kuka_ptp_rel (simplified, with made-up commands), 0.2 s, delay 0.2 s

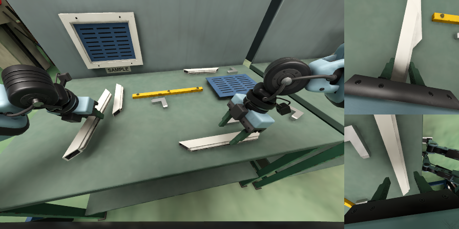R joints -19 133 49 120 -60 59 133, 435 -190 75, -5 25 -97, -98 -20 0, 64. L joints 99 63 -59 124 -113 92 57, 511 299 73, 43 1 -90, 2 -100 0, 38. Torso joints 351. Base. Head 0 47. Camera 213 0 401, 68 0 -73, 0 -100 0

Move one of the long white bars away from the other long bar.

L: PTP_REL {A1 -0.08, A2 0.29, A3 0.01, A4 -0.28, A5 -0.77, A6 1.30, A7 2.54}
L: GRIP(28.0)
